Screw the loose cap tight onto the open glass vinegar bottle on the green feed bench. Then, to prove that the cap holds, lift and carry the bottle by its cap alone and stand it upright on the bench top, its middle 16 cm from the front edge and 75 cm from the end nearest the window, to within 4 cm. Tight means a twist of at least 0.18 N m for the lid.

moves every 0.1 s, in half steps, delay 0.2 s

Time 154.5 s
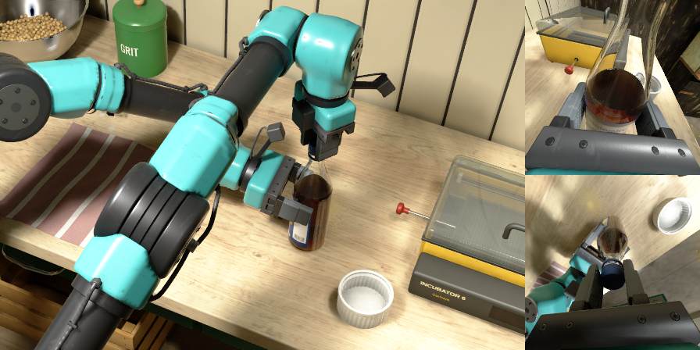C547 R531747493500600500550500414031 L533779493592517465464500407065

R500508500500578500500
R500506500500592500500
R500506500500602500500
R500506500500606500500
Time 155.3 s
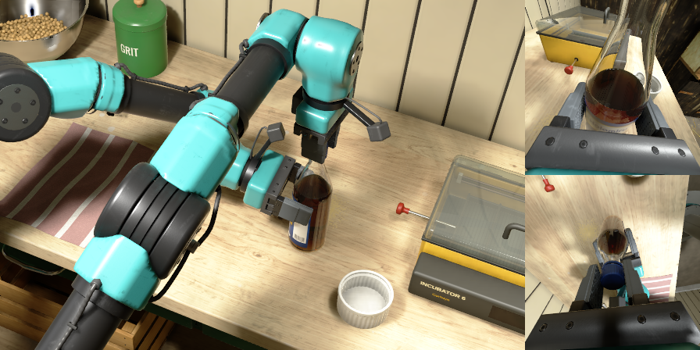C547 R531747493500600500442500419031 L533779493592518465464500407065

R499506502500604500500
R499504502500604500500
R497504501500606500500
R498504499500606500500
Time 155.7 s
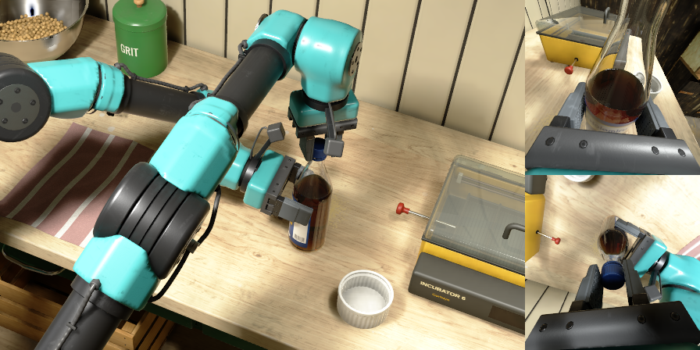C547 R531748493500600500401500483031 L534779493592518465464500407065

R500504500500606500500
R499504502500604500500
R499504502500604500500
R499504502502604501500
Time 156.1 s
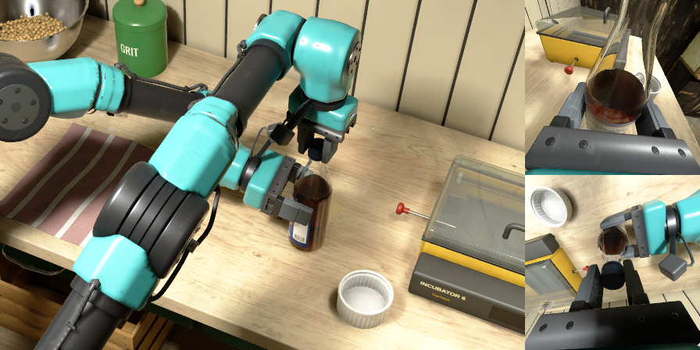C547 R531748493500600500418500558031 L534779493592518465464500407065

R499504502502606501500
R499502502500606500500
R501502503500604500500
R502502501502602501500
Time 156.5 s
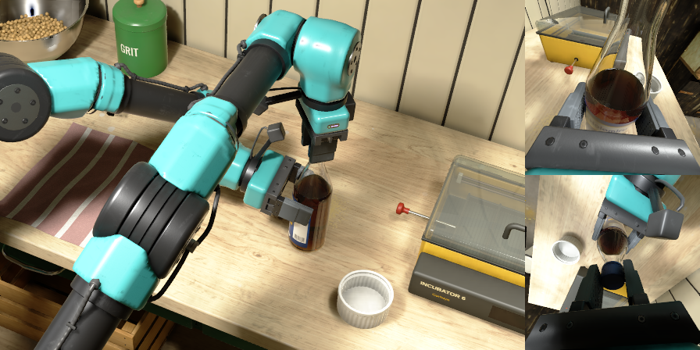C547 R531748493500600500483500599031 L533779493592518465464500407065

R500502500502598501500
R499502502500592500500
R501502503500580500500
R502502501500568500500
